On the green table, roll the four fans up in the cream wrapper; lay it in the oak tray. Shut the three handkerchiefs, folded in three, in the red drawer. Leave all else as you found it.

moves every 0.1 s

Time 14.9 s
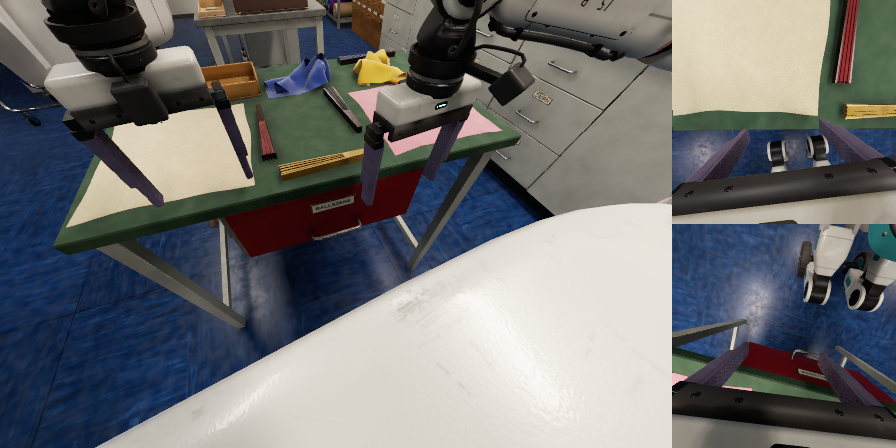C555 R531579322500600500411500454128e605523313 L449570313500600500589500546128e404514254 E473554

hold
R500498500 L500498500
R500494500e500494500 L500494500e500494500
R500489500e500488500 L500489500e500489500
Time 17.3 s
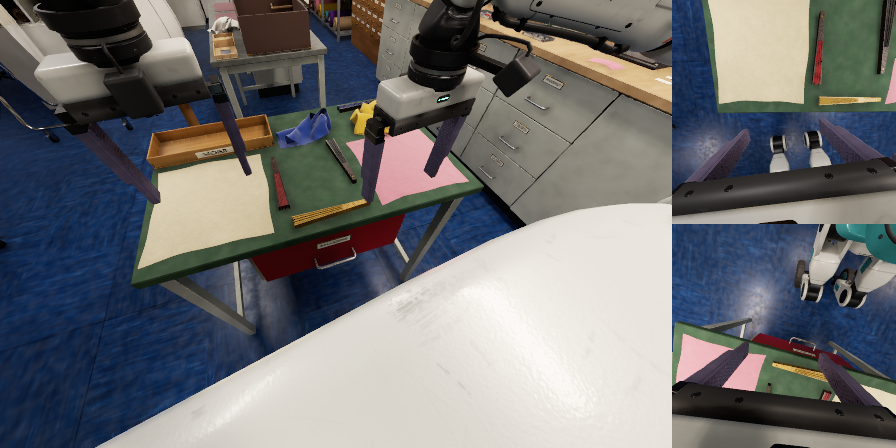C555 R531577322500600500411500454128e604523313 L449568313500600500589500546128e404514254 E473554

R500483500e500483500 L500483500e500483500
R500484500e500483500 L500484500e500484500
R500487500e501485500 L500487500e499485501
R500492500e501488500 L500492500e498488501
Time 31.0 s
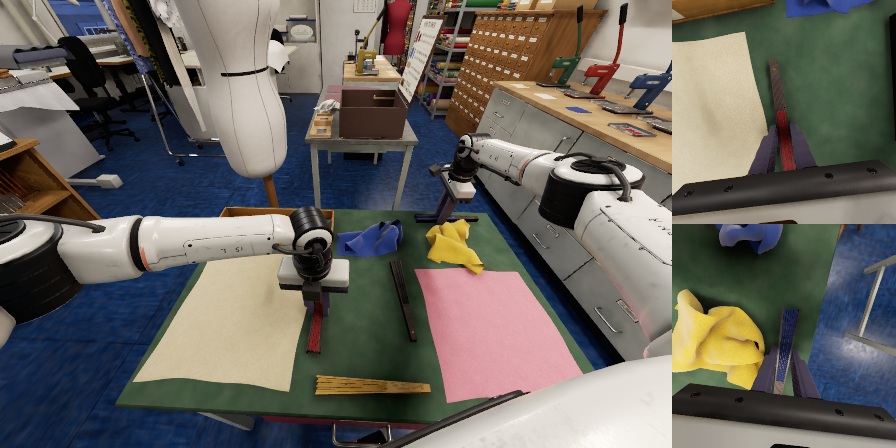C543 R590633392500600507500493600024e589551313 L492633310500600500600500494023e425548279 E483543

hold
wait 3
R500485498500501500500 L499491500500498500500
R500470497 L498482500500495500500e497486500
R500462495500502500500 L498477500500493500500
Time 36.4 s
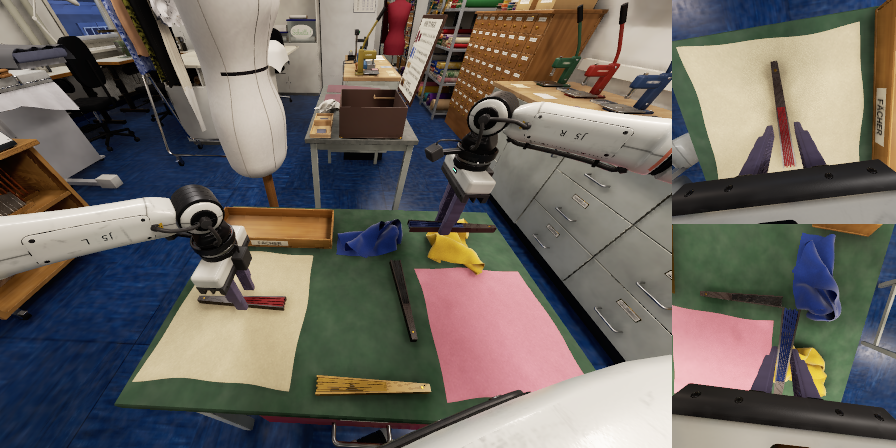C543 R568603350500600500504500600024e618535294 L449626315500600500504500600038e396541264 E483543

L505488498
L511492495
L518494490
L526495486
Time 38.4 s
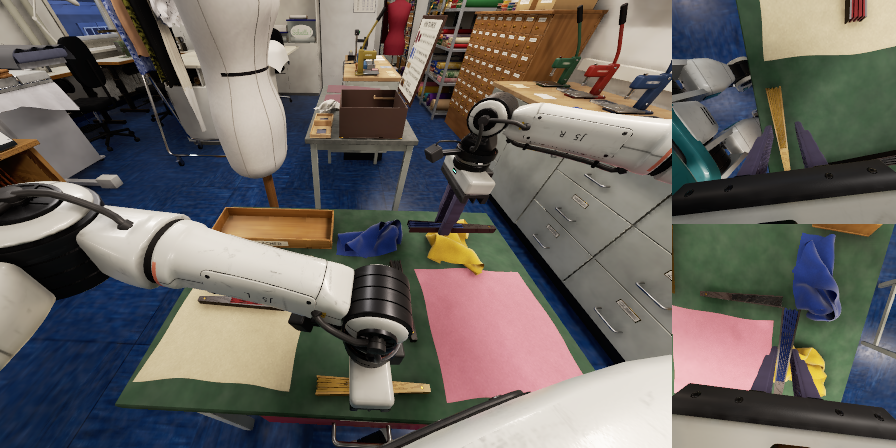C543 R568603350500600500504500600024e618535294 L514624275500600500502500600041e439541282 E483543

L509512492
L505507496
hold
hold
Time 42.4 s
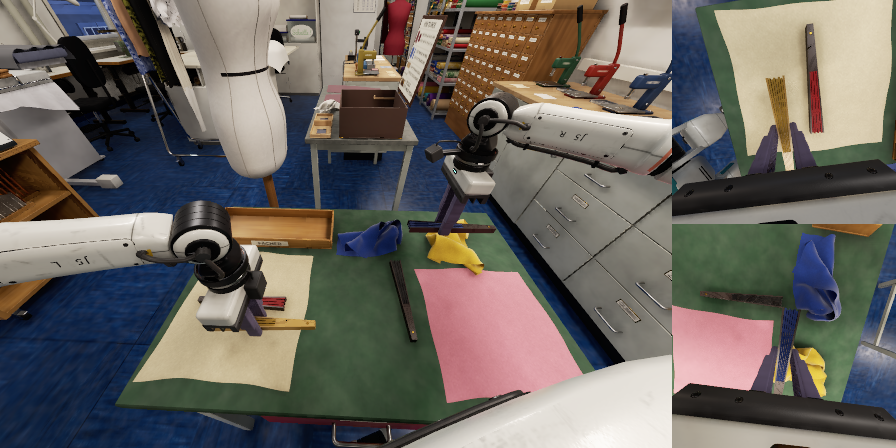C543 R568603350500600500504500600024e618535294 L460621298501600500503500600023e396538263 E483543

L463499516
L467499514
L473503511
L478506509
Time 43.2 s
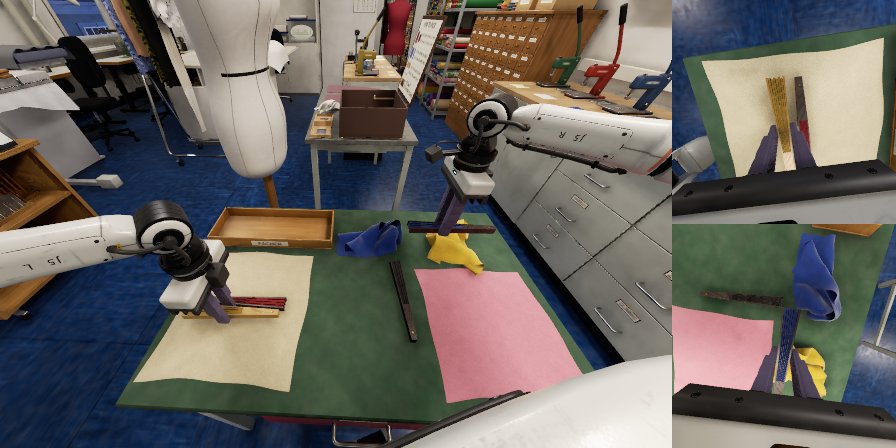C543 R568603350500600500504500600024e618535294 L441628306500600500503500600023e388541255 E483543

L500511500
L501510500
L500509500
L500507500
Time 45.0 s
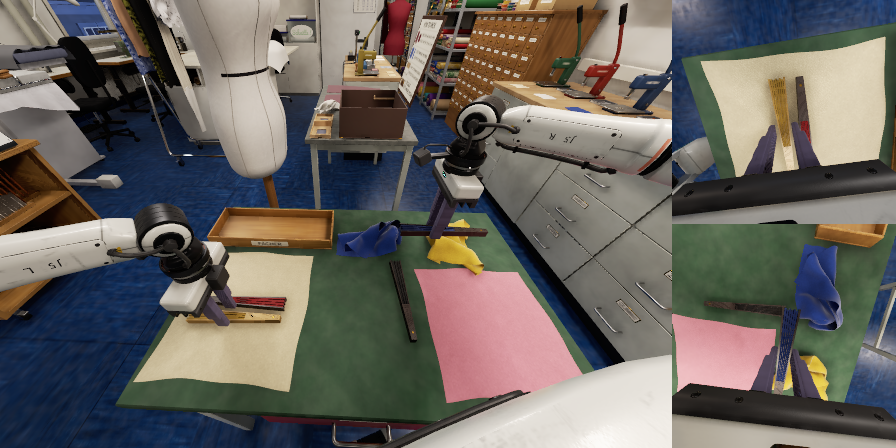C543 R560604347500600500504500600024e616535296 L441627306500600500504500600029e388542255 E483543

R475502491 L500484500
R474502491 L498488499500499500500
R472502490e488494510 L494491498500497500500
R470502488 L489491497500495500503
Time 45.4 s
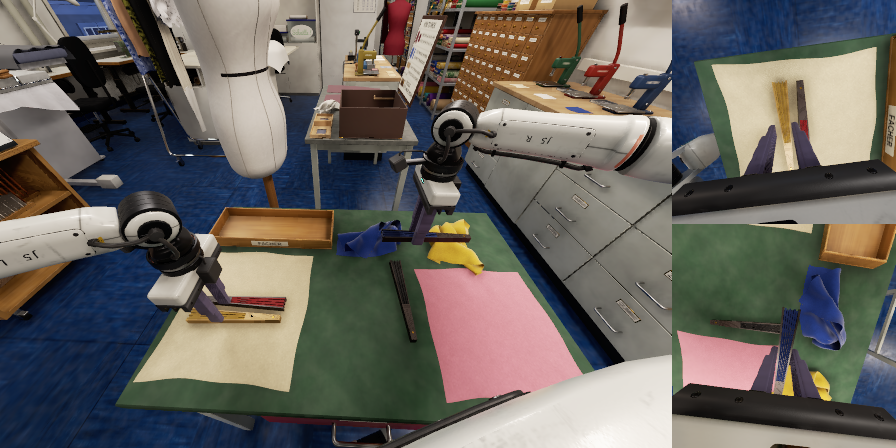C543 R548605342500600500504500600024e611533300 L439622305500600500501500600029e386539253 E483543

R467502487 L484492496500492500500
R465503486 L480493494499490500500e490493486
R463503486 L477493493499488500500
R461503485 L473493492500486500500
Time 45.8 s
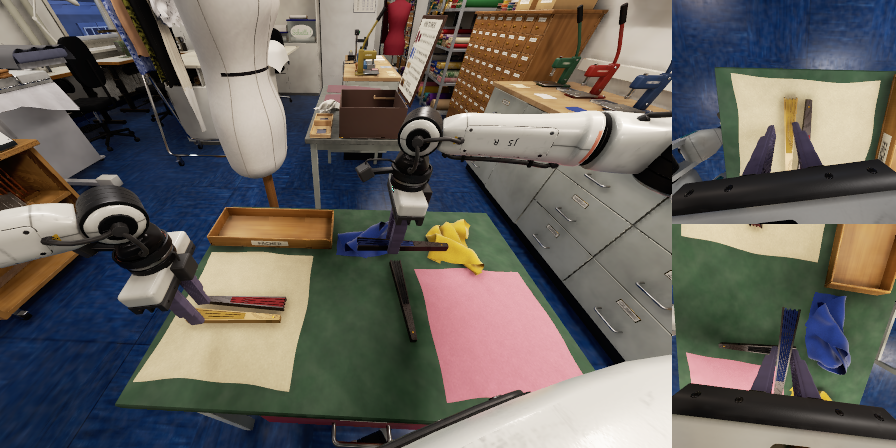C543 R533606336500600500504500600024e603532306 L429618302500600500484500599032e382536247 E483543

R459503484 L471493491500485500500
R459503483e469495515 L469494490500484500504
R458504484 L468494490500483500500
R457504484 L468495490499482500500
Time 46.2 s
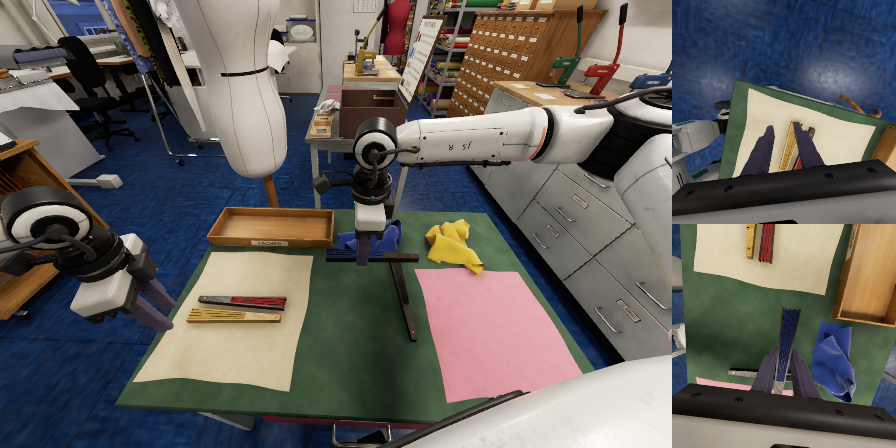C543 R514607329500600500504500600024e589530313 L416616298501600500460500591036e376536236 E483543

R457504483 L468495490499481500500
R458504484 L469496490500481501503
R459504485 L471496490500481501500
R459504486 L473497491500481500500
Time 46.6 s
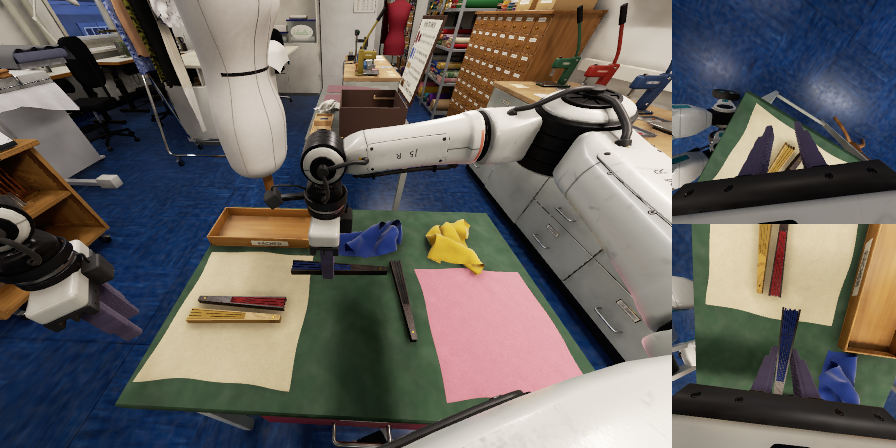C543 R496609321500600500504500600024e572531317 L402614293500600500435500576039e372536226 E483543

R460505486 L476498491500482500500
R462505487e462500501 L480498492500483501500e497497486
R464505489 L484498493499483501500
R466505490 L488499494499484500500
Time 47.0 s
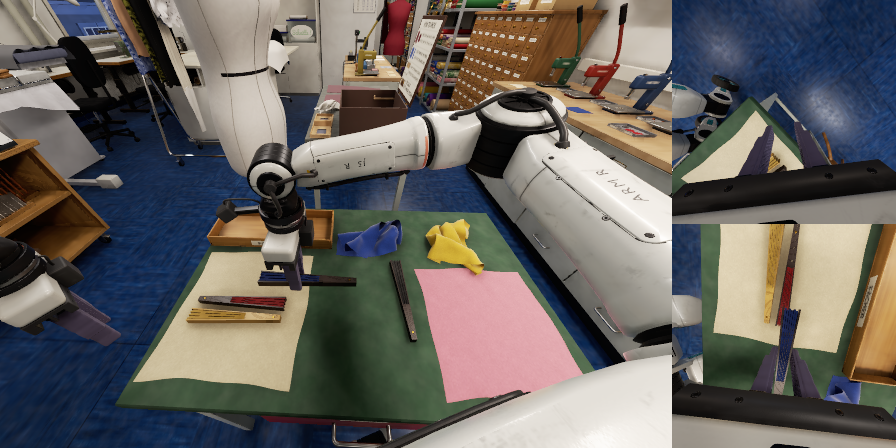C543 R481611317500600500504500600024e555532318 L395613290500600500419500558039e371536219 E483543

R466505491 L492501495500485500500
R466505491 L494500495500485500500
R466506491 L494500495500485500500
R466507492 L495500496500485500500
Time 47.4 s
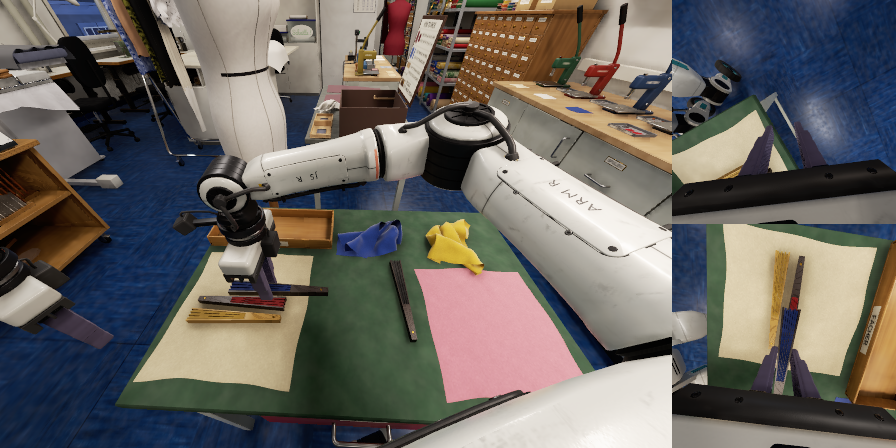C543 R464614312500600499504501600024e540534315 L391613288500600500406500535039e370537216 E483543

R466507493 L496500496500485500500
R467508493 L496500496500485500500
R468508493 L496500497500485500500
R471508494 L497500497500485500500
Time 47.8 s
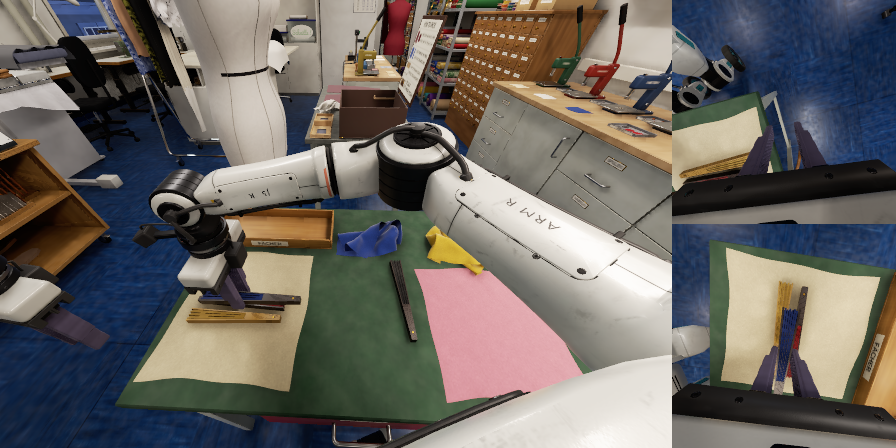C543 R449618308500600499504501600024e525538310 L389613286500600500401500512039e370537214 E483543

R475508495 L498500497500486500500
R480508496 L498500498500486500500
R485508497 L499500498500487500500
R489508498 L499500499500488500500
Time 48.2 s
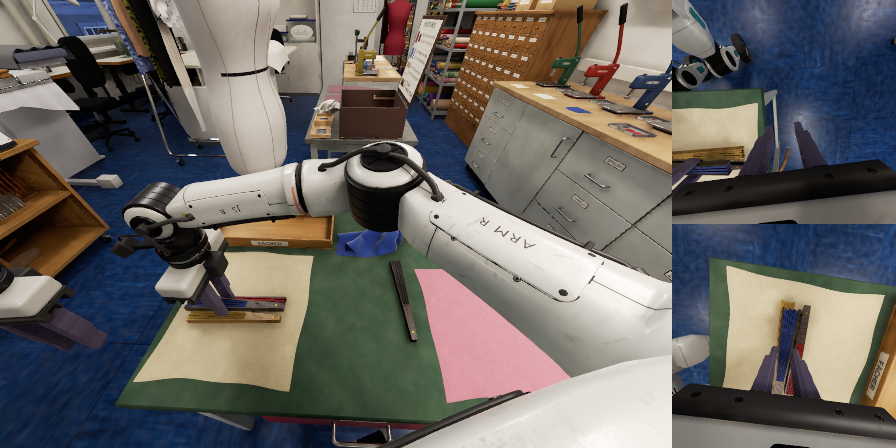C543 R441621307500600500504500600024e516542304 L389613285500600500400500491039e369538212 E483543

R492508499 L500500499500488500500
R494509499 L500500499500487500500
R495510499 L500500499500488500500
R496507500 L500500500500490500500e500497500
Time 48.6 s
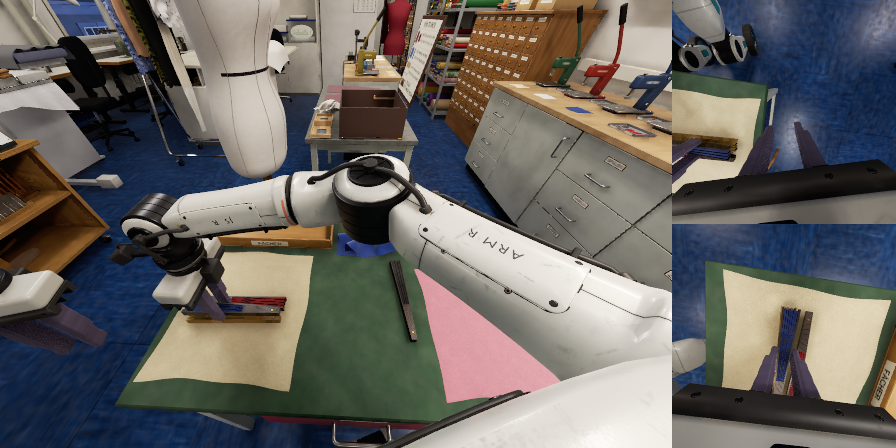C543 R439626306500600500504500600024e513544302 L389613285500600500404500473039e369538212 E483543

R498504500e497504498 L500500500500492500500
Re500505500 L500499500500495500500
hold
hold
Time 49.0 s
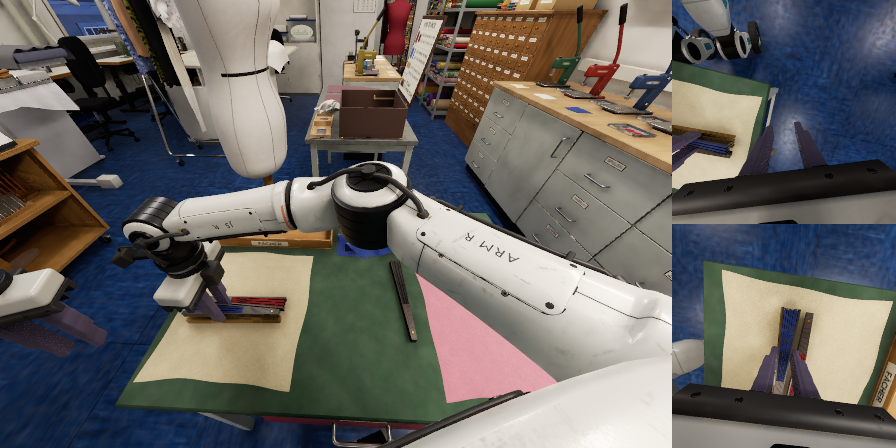C543 R438627306500600500504500600024e513546301 L389613285500600500406500467039e369538212 E483543

L500500500500500500500
hold
R500501500
R500502500
R500503499e500507500
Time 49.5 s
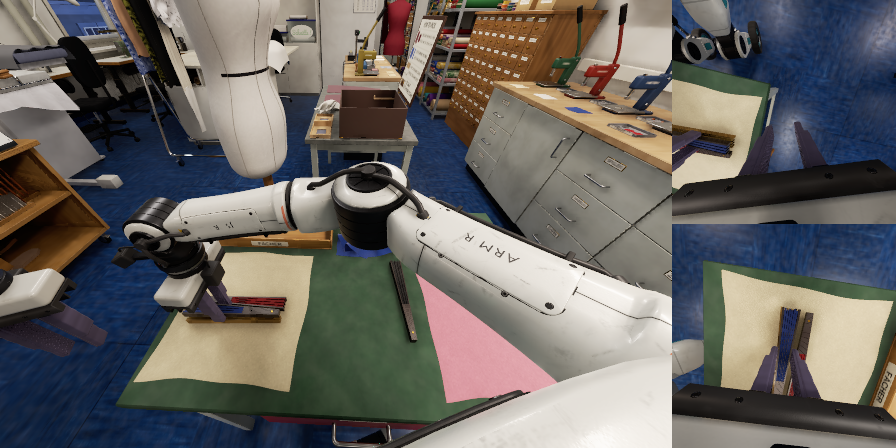C543 R438627306500600500504500600024e513546301 L389613285500600500406500466039e369538212 E483543

R500504499e501509500
R500503499e501506500
hold
hold
hold
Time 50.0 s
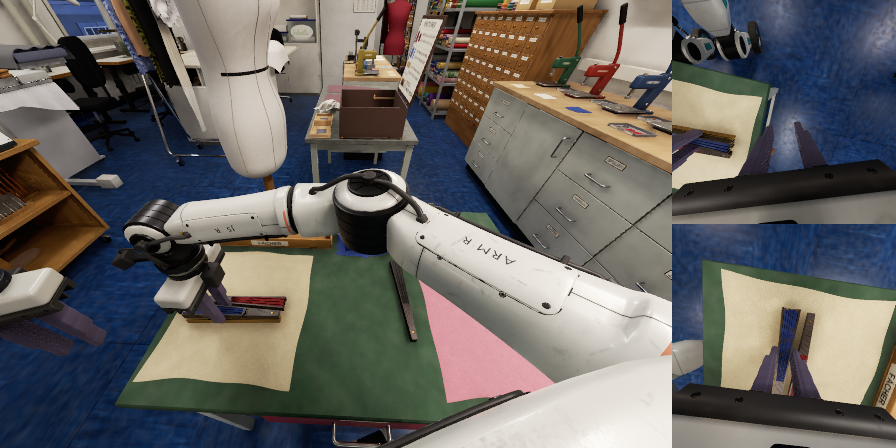C543 R438627306500600500504500600024e513548301 L389613285500600500406500467039e369538212 E483543

R500502500
R500504500
R500503500
hold
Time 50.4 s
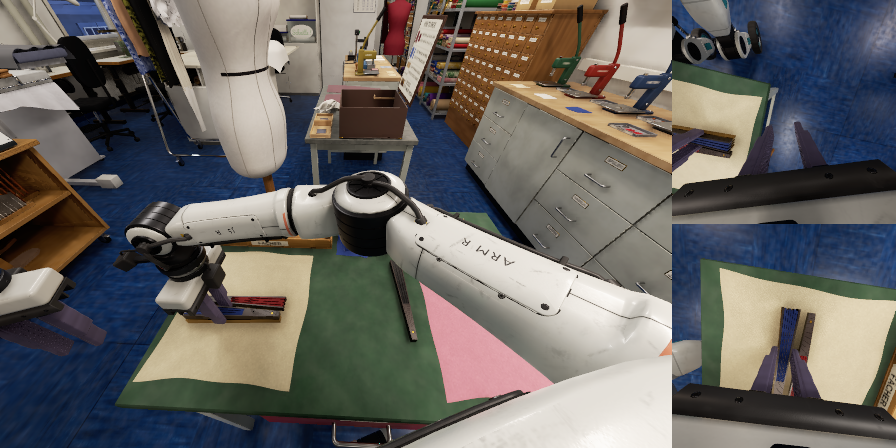C543 R438628306500600500504500600024e513549301 L389613285500600500406500467039e369538212 E483543

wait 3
R500500500500500500510
hold
R500500500500500500508
hold
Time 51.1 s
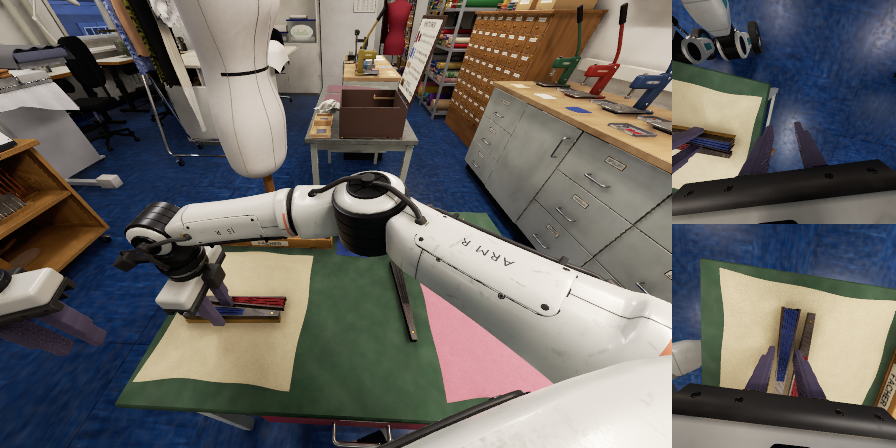C543 R438628306500600500504500600034e513549301 L389613285500600500406500467039e369538212 E483543

hold
hold
R501497500 L500500500500499500500
R501492500 L500500500500498500500
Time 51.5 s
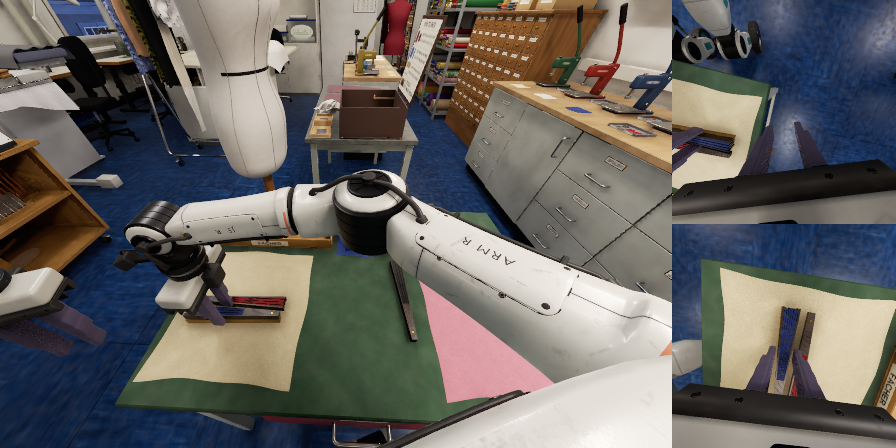C543 R439628306500600500504500600032e513549301 L389613285500600500406500466039e369538212 E483543

R501485501 L501500500500496500500
R502479502500500500503 L501500499500494500500
R504481501 L501500499500492500500
R506488501500499499500 L500500499500492500500e500497499
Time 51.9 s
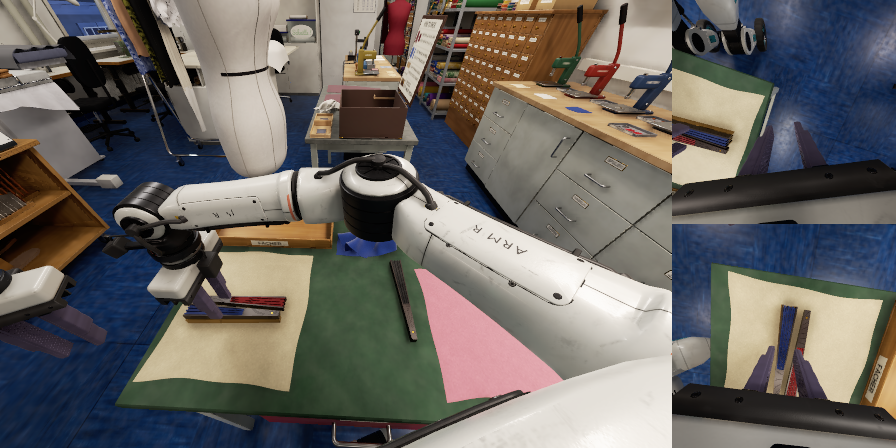C543 R440620306500600500503500600035e514545303 L389613284500600500410500456039e369538212 E483543

R509494502500497499500 L500500500500492500500
R514497503500496500500 L501500499500492500500
R519497504500494500500 L501500499499491500500
R523497504500491500500 L501500499500490500500
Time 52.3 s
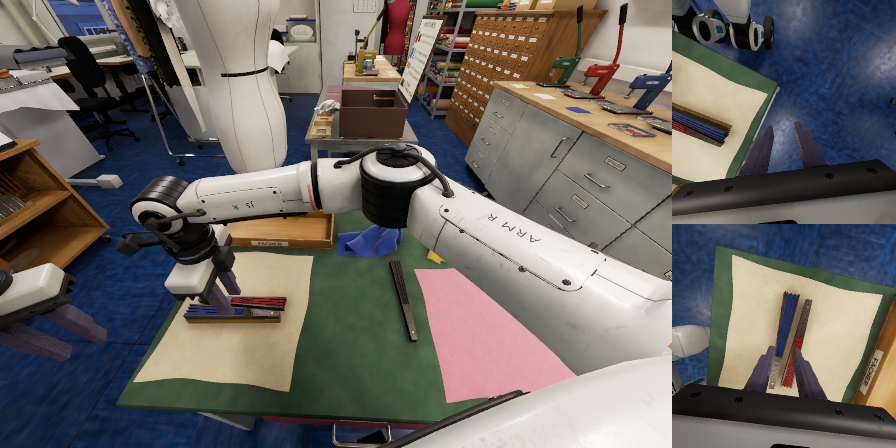C543 R447618308500600501495499600035e520543307 L389613284500600500417500445039e369537212 E483543

R527497504500489500503 L501500499500490500500
R531498505500488500500 L501500499500490500500
R534498505499487499500 L502500499500489500500
R537498506499486499500 L502501499500489500500
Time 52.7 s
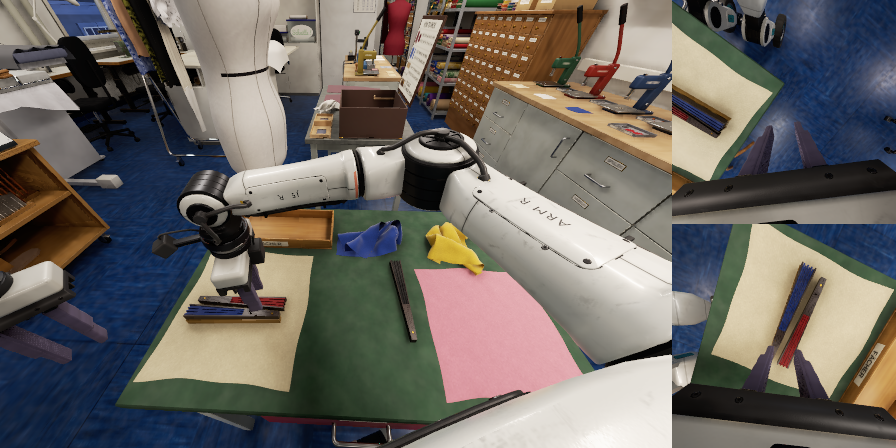C543 R461617310500600501476499597038e534541314 L390613284500600500427500432039e369537211 E483543

R539498506499485499500 L501501498500489500500
R541498506500484499500 L501501499500489500500
R543498506500482499500 L501500499500488500500
R544499507499482499500 L501500499500488500500
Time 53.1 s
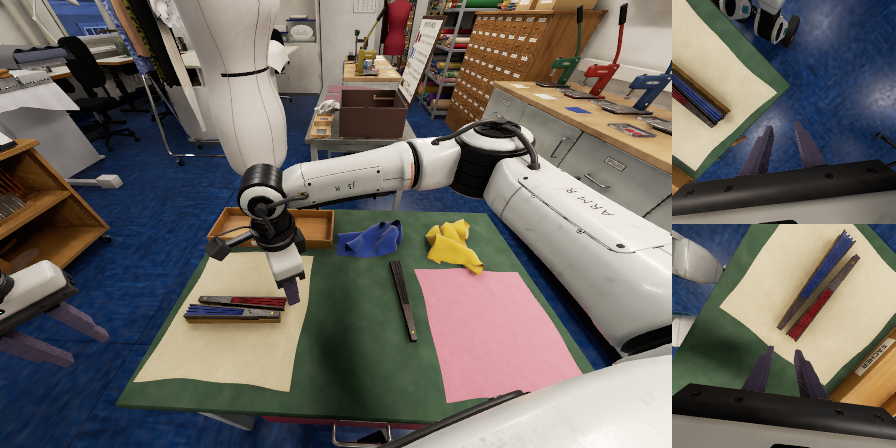C543 R479616313500600501452499588038e552540318 L390614283500600500440500420039e369538211 E483543

R545499507499482499503 L501500499500489500500
R545499506500481499500 L501501499500489500500
R544499506500481499500 L501501499500489500500
R543499507499482499500 L501500499500489500500
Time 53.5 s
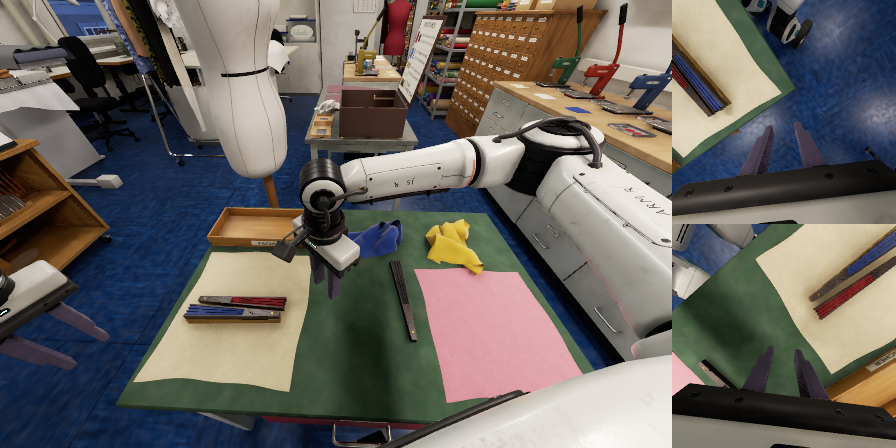C543 R499616316500600501429499570040e571539318 L391614283500600500455500411039e369538211 E483543

R542499507499482499500 L501500499500489500500
R541499506500482499500 L501501498500490500500
R539499506500483499500 L501501498500490500500
R537500506500483499500 L501501499500490500500e500497499
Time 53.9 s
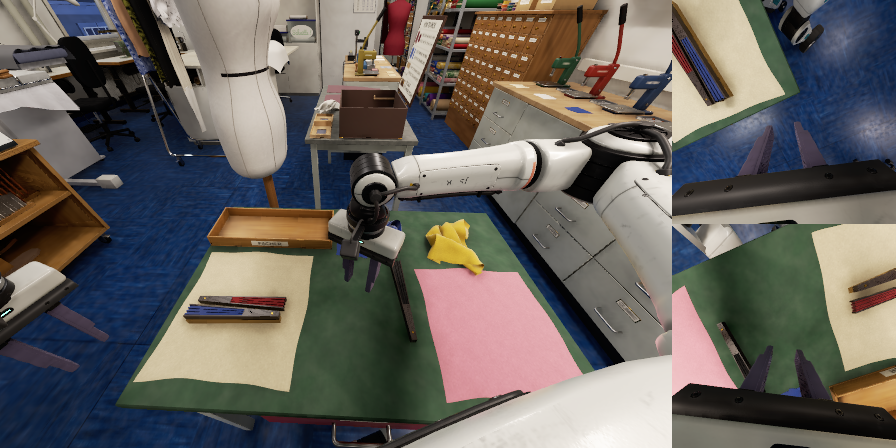C543 R517616319500600500413500548041e589539314 L391614282500600500470500405039e369538210 E483543

R533500505500484499500 L501501499500491500500
R530500505500486500500 L502500499500492500500
R527501504499487500500 L501501499499493499500
R524502504499487499500 L501500499499493500500
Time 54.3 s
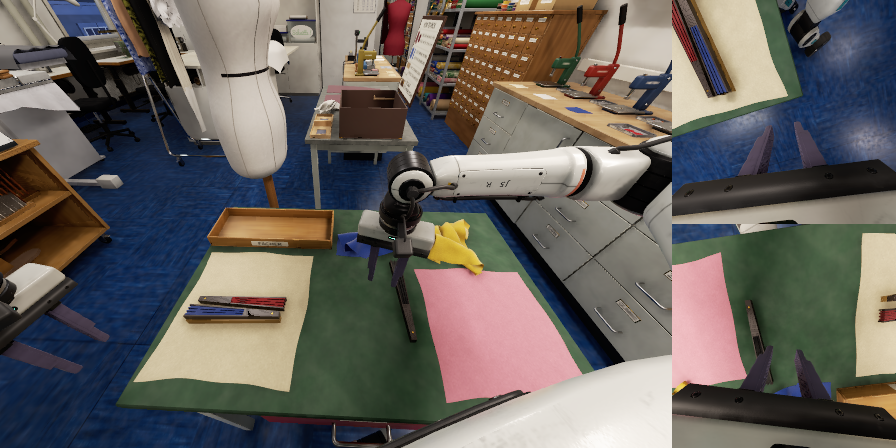C543 R530616321499600500404499528041e602540307 L392615282500600500482500402039e369538210 E483543

R521506504500487499500 L501501499500493500500
R521511503500488499500 L501501499500494500500
R520515503500488499500 L501501499500494500500
R518518504500489500500 L501500499500495500500
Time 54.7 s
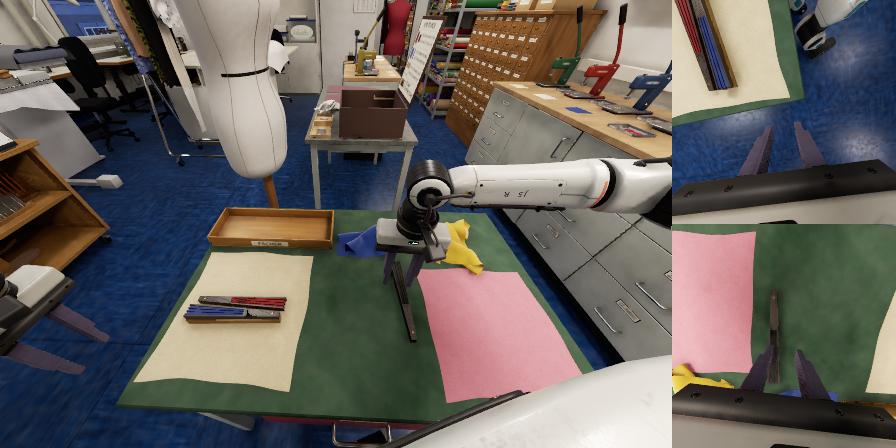C543 R539621323500600500400500509041e609542303 L392615281500600500492500400039e369538210 E483543

R515517503500491500500 L501500499500495500500
R512513502500493500500 L501501499500496500500
R508508501500495500500 L500501499500498500500
R504504501
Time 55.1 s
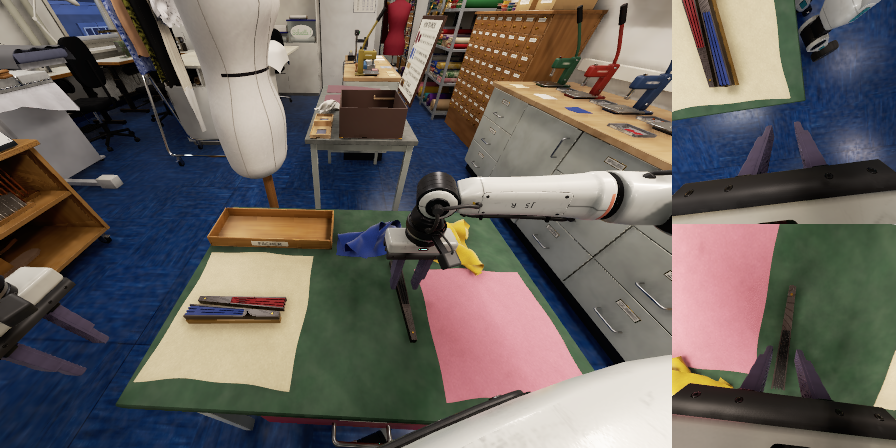C543 R543626324500600500400500500041e613544299 L392615281500600500496500400039e369538210 E483543

hold
hold
hold
R500504500
R500508500
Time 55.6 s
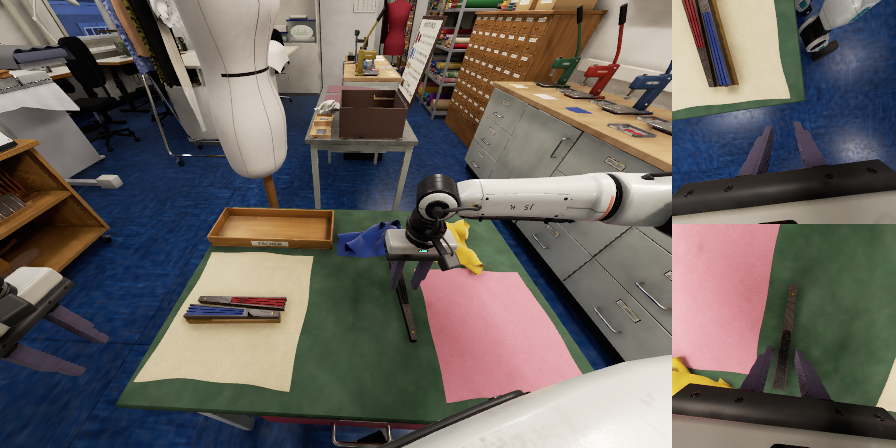C543 R543628324500600500400500500041e613544299 L392615281500600500496500400039e369538209 E483543

R500511500
R501512501
R501511501
R501509500
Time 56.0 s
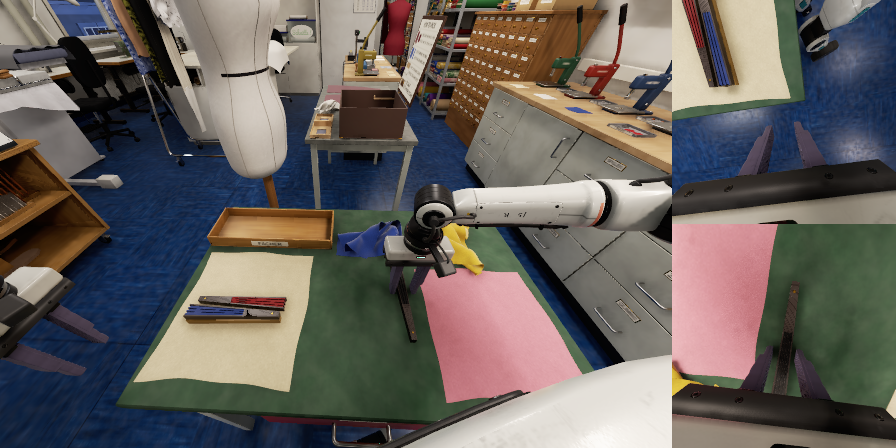C543 R544633324500600500400500500041e612546300 L392615281500600500496500400039e369538209 E483543

R500505500e499499501
Re499498501
hold
hold
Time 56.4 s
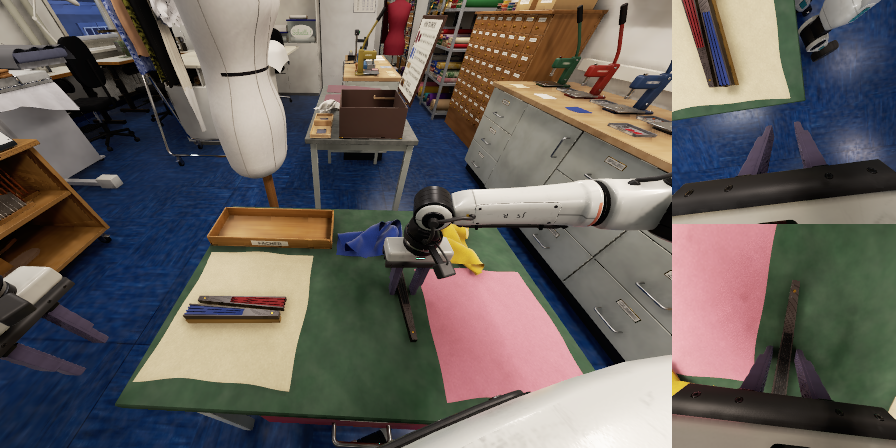C543 R544633324500600500400500500041e612545300 L393615281500600500496500400039e369538209 E483543

R500500500500500500469
hold
hold
hold
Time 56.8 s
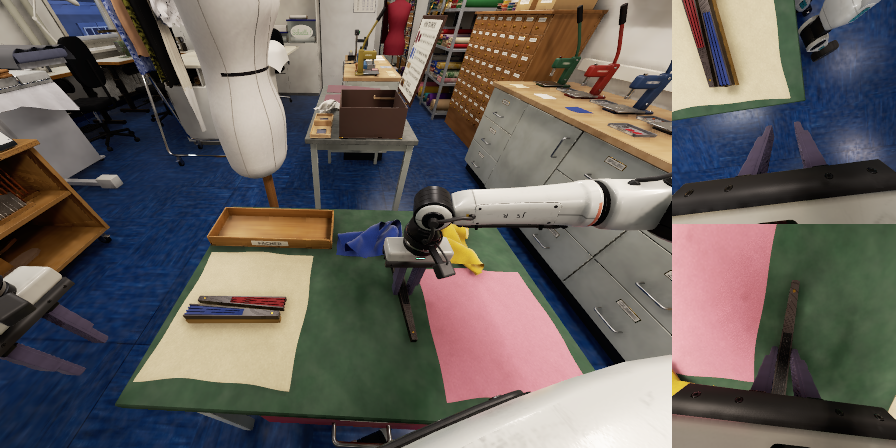C543 R544633324500600500400500500023e612545300 L392615281500600500496500400039e369538209 E483543

hold
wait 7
R497484499500503500500
R494470499500506500500
R490473499500509500500
